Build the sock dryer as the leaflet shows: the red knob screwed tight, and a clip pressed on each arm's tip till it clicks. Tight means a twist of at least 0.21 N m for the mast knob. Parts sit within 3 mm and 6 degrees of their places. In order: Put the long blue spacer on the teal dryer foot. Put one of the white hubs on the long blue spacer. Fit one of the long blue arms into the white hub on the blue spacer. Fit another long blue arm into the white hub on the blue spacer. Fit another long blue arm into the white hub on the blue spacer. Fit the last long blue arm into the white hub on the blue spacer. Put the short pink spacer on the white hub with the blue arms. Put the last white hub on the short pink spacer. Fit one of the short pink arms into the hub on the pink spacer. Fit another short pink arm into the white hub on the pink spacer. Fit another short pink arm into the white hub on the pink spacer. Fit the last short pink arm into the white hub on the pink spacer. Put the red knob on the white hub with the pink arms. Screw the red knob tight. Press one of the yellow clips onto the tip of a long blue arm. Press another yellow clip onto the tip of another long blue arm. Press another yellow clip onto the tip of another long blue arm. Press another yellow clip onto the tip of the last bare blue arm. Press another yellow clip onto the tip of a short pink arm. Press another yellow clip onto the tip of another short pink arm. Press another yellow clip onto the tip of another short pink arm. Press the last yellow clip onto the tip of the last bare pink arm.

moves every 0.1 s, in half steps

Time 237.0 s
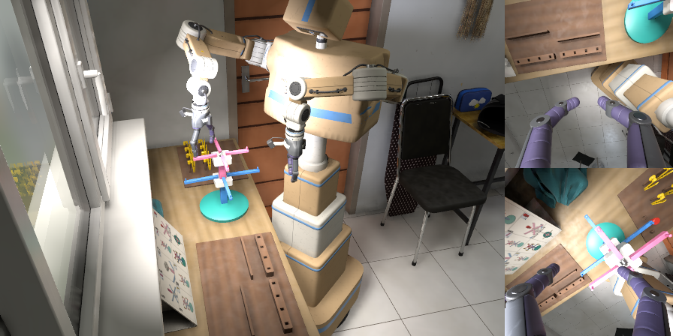C534 R454706586500600500544500590090t500447646i500553647e445619638 L533706542499600500489500599028t500522646i500478647e581618525

L501496501
hold
hold
hold
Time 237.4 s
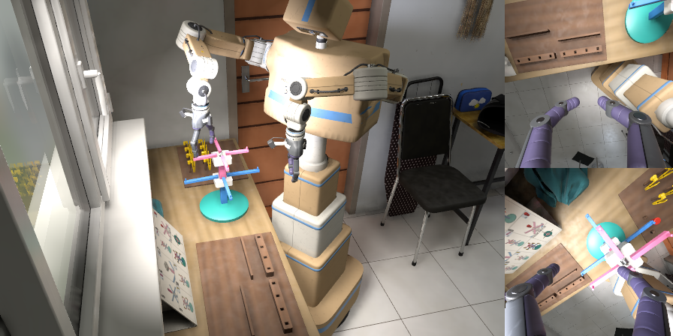C534 R454706586500600500544500590090t500447646i500553647e445619637 L533706541499600500489500599028t500522646i500478647e582618525

R501498504t500501500i500499500
R497500517t500512500i500488500e497496508
R494502534e493488524
R488508556500498500500i500488500e481496544
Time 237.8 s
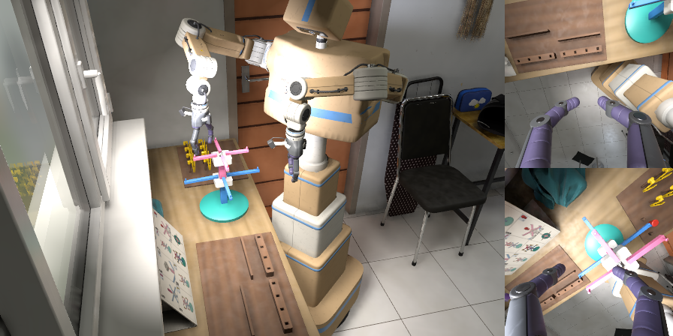C534 R453707591500600500544501590070t500457646i500543647e444618640 L533706541499600500489500599028t500522646i500478647e581617525

R482520579t500504500i500488500e471508562
R479532596500498500500t500503500i500495500
R482542604500498500500t500505500i500495500
R484550607i500496500
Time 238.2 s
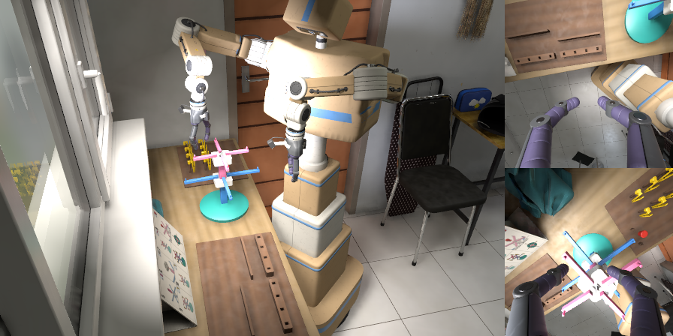C534 R449715611500600499543501590057t500462646i500535647e437621656 L533706542499600500489500599028t500522646i500478647e581618525

R489558606503498500500t500505500
R494562603t500505500
R499564599500498500500i500495499
R504568596500498500500t500509499i500485497e495564586
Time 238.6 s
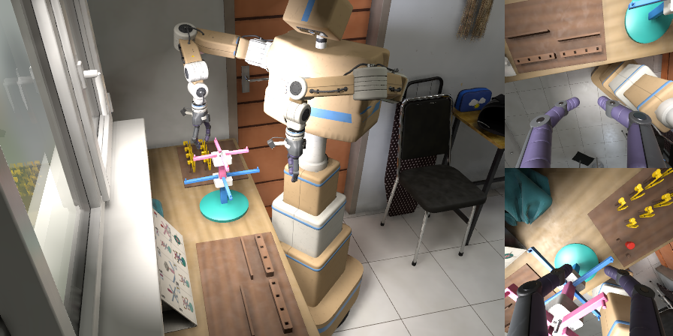C534 R447729632500600499541501591047t500467646i500530646e434632675 L533706542499600500489500599028t500522646i500478647e581618525

R509574595t500501500i500501500e502572585
R514576589501498501500i500504501e509572578
R520580587e517566575 Le497504500
R527580580e520550561
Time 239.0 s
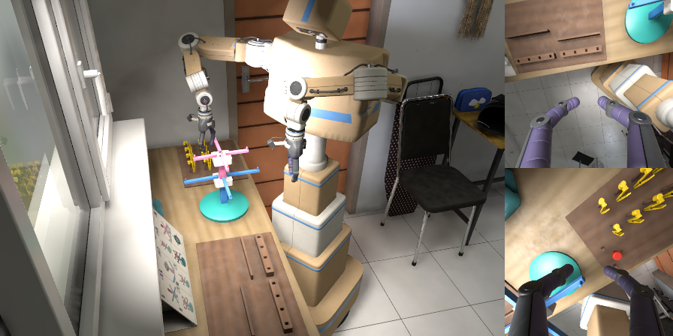C534 R450746650500600500540500591047t500468646i500531647e436647692 L533706542499600500489500599028t500522646i500478647e582618525

R534584575500498500500e522542551
R546586567
R553584560499498501500
R553572546499498501500
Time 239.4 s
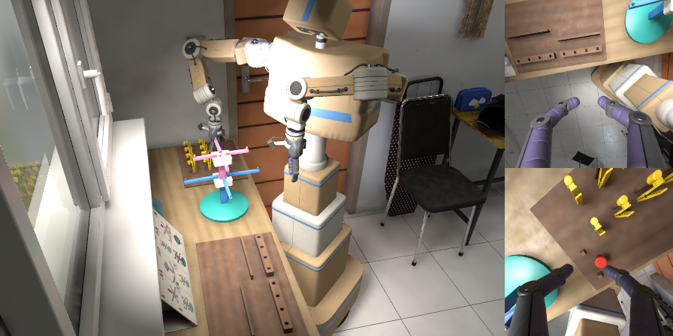C534 R460764664500600501539499592047t500468646i500532647e439655699 L533706542499600500489500599028t500522646i500478647e582618525

R552560533499498501500e507540499
R541542519
R531526512
R518512502
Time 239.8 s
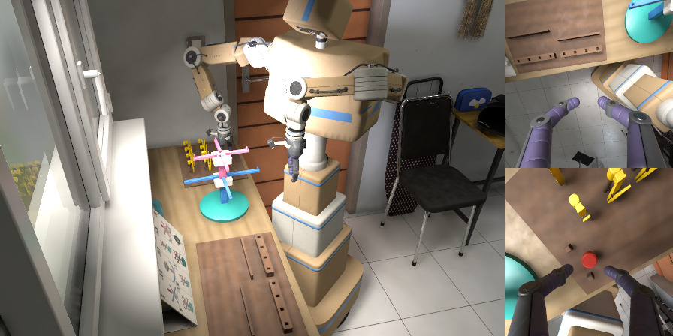C534 R467773668500600500538500592047t500468646i500532647e440662698 L533706542499600500489500599028t500522646i500478647e581618525

R510504502
hold
hold
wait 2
R504498499
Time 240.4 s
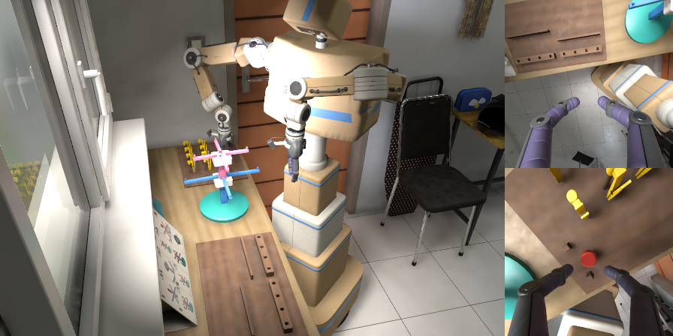C534 R467773668500600500538500592047t500468646i500532647e440662698 L533706542499600500489500599028t500522646i500478647e581618525

R506496497
R506496497
hold
hold
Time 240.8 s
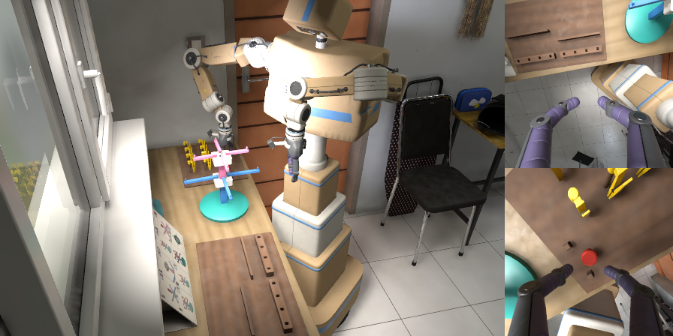C534 R468773667500600500538500592047t500468646i500532647e440663697 L533706542499600500489500599028t500522646i500478647e581618525

hold
R499508501
R497520503500498500500
R497532503
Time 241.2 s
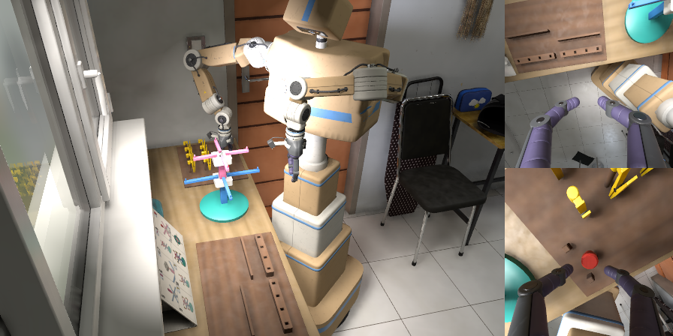C534 R467776667500600500538500593047t500468646i500532647e440664696 L533706542499600500489500599028t500522646i500478647e581618525

R497538503
R501534501
R503524500
R503510500
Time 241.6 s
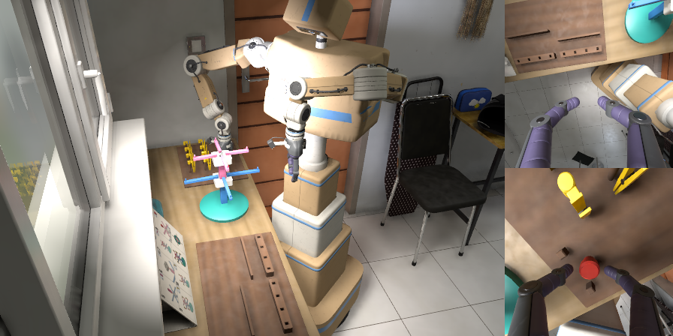C534 R467783667500600500538500593047t500468646i500532647e440668693 L533706542499600500489500599028t500522646i500478647e581618525

hold
hold
Rt500505500i500495500
hold
Rt500505500i500495500
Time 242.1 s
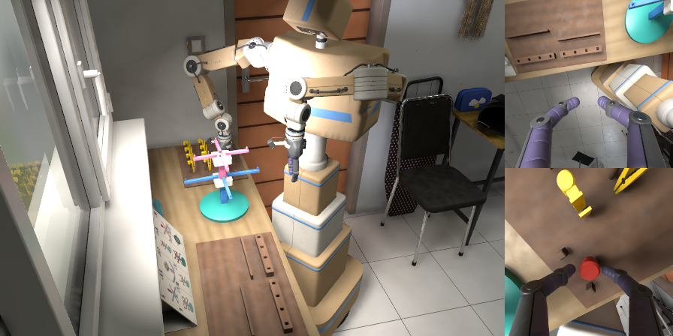C534 R467783667500600500538500593039t500472646i500528647e440669693 L533706542499600500489500599028t500522646i500478647e581618525

Rt500505500i500495500
Rt500505500i500495500
Rt500505500i500495500
Rt500505500i500495500
Rt500505499i500492498
